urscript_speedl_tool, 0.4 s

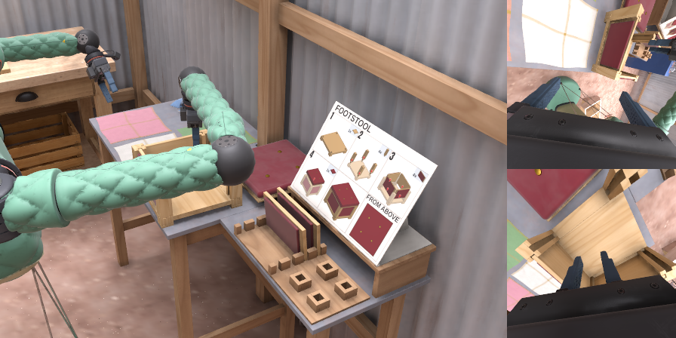R -182 901 1618, 0 100 1, 8 1 -100, 34. L -503 852 1862, 43 76 -49, 37 -64 -67, 110. Base. Camera 1103, 0 53 85, 100 -1 0

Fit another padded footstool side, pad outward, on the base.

speedl(in_tool([0.142, 0.164, -0.001, 0.01, 0.00, 0.63]), a=5) # right
rq_move(177) # right
speedl(in_tool([0.000, 0.000, 0.000, 0.00, 0.00, 0.00]), a=5) # left
rq_move(0) # left
set_base([0.000, 0.000, 0.000])
